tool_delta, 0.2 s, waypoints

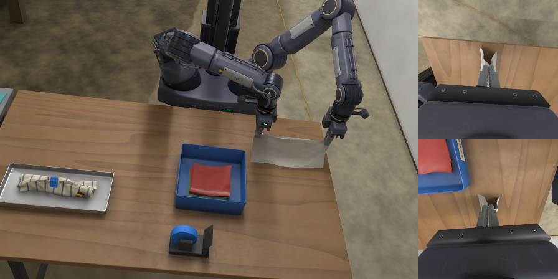R 317 1130 1110, 0 100 0, 3 0 100, 3. L 575 1130 1103, -1 100 -1, -4 -1 -100, 3. Base. Camera 1248, 9 73 68, 99 -12 0

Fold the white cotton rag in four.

R500503483500500500501 L500497483500500500501 B500500500
